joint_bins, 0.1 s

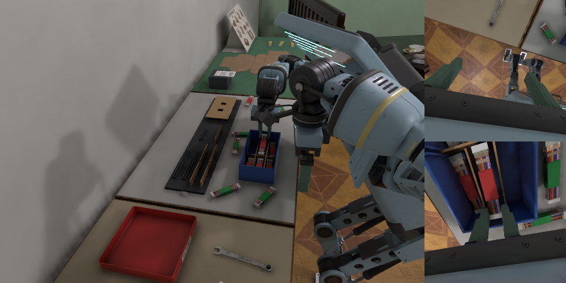R joints 118 48 -82 128 -90 96 -5, 405 -188 67, 0 -1 -100, 100 -8 0, 22. L joints 44 122 26 120 137 -102 39, 314 357 330, 0 0 -100, 0 -100 0, 110. Torso joints 312. Base. Camera 392 938 781, 17 -82 -55, -98 -18 -4

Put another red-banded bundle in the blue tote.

126 129 127 128 126 126 127 47 128 128 128 128 128 128 128 255 128 128 128 128
